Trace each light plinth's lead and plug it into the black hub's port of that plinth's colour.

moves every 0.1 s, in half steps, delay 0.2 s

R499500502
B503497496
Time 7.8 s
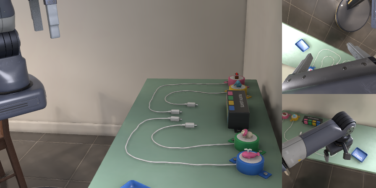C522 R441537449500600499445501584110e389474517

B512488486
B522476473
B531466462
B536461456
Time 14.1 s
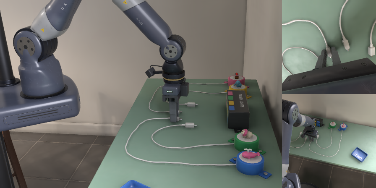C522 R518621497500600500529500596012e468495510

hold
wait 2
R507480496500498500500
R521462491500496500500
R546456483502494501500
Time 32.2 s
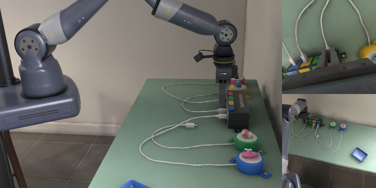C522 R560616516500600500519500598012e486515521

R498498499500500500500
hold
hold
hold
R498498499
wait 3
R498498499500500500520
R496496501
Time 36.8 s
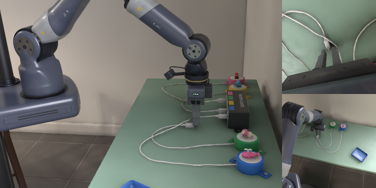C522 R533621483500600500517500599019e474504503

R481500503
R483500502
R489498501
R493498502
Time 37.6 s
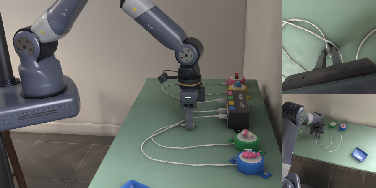C522 R529621484500600500517500599019e472502504

hold
hold
hold
hold
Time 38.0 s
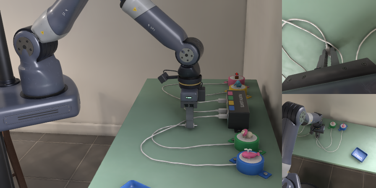C522 R529621484500600500517500599012e472502504

R516488496
R533472494
R539452494
R538436498
R536442522
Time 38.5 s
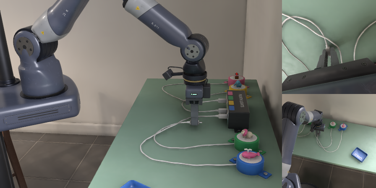C522 R535616483500600500517500599012e473502504

R534458550
R533480571
R532496577500502500500
R533508579
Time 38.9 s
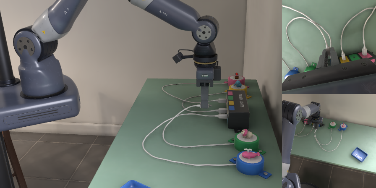C522 R542606492500600500517500599012e474501510

R534514573
R535526547
R532538521
R524536504
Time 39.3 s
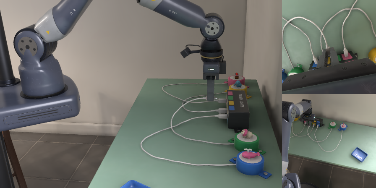C522 R550610507500600500518500598012e479505517

R515524500
R507512498
hold
hold
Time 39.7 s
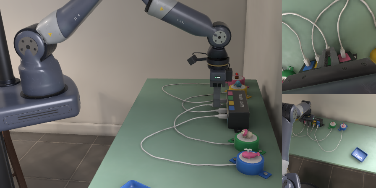C522 R554616507500600500518500598012e483511517

hold
R504496499
R509494496
R512494495
R514496495499500498500
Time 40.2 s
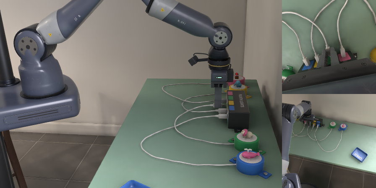C522 R555616507500600500518500598012e483512516

R515500498
R518498496499500496500
R520494495
R520494495500500494500
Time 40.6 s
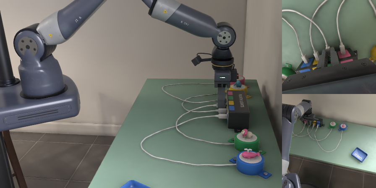C522 R558616506500600500518500598012e485514516

R518494496
R518494496
R511494497499500496500
R504494499499500498500
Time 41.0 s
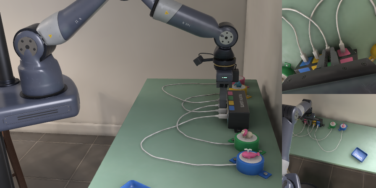C522 R558616506500600500518500598012e485516516

R498494499
R494496500501500498500
hold
hold
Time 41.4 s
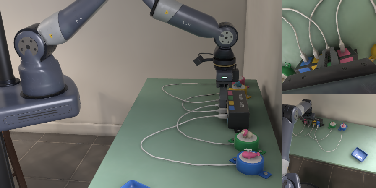C522 R558616506501600500518500598012e485515516

R498498499
hold
hold
hold
R496498501500500500520
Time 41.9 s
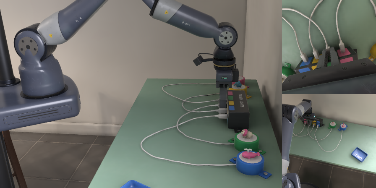C522 R558616506501600500518500598012e485515516

R496496501
hold
R498496499
hold
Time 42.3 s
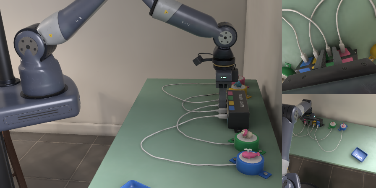C522 R558616506501600500518500598031e485514516

hold
R500498500
hold
hold
hold
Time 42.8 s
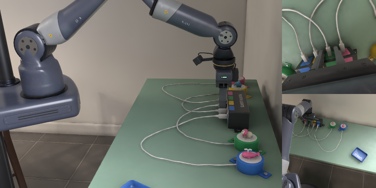C522 R558615506501600500518500598032e485514516

R494480500
R489460501500500500533
R476436504
R461424506499500502500
R454424509
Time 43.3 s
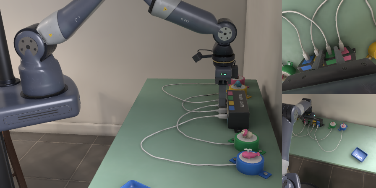C522 R557610506501600500518500598038e481509517

R456438509
R465458507
R476472506
R487486503
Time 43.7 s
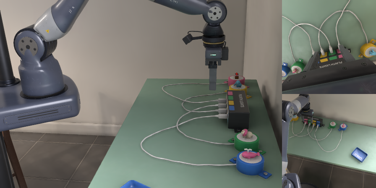C522 R548596508500600500518500598065e472497518

R494494500
hold
hold
hold
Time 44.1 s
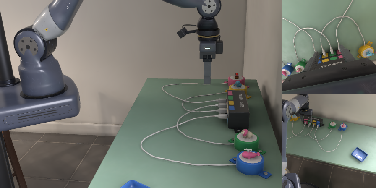C522 R546593508500600500518500598065e471496518

hold
hold
hold
hold
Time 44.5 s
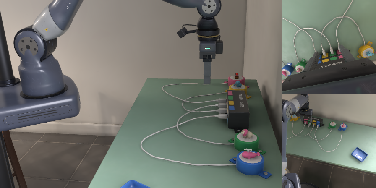C522 R546593508500600500518500598065e471496518

hold
hold
hold
hold
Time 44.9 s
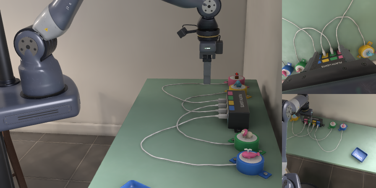C522 R546593508500600500518500598065e471496518

done
